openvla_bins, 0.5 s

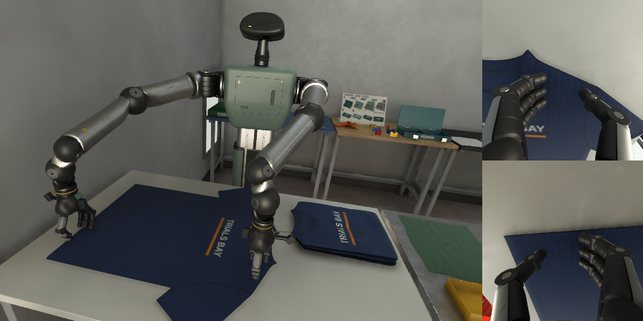R -556 237 880, -4 91 41, 20 -39 90, 52, tips 0 -36 145, 23 34 147, 0 34 147, -23 34 147. L 49 318 785, -7 91 41, -20 39 -90, 52, tips 0 36 145, 23 -34 147, 0 -34 147, -23 -34 147. Base. Camera 645, 6 -91 -41

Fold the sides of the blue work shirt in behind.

127 141 134 128 128 128 105 128 128 128 128 128 128 128 128 128 128 128 128 128 140 133 128 128 128 106 128 128 128 128 128 128 128 128 128 128 128 128 128 128 128
